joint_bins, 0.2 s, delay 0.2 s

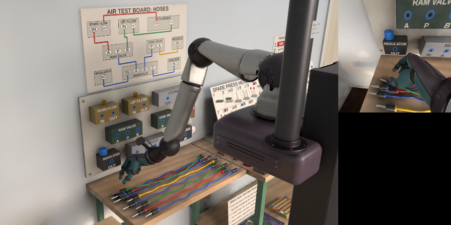R joints 11 90 20 88 -22 -39 29, 581 165 902, 12 60 -79, 98 -20 0, 9, tips 15 30 125, 15 64 126, 6 44 74, -10 40 66, -21 39 59. Torso joints 966. Base. Camera -405 790 1604, 71 -61 -35, -66 -75 0

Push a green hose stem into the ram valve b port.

128 128 128 128 127 128 128 24 128 128 128 128 128 128 128 128 128 128 128 128 128 128 128 128 128 128 128
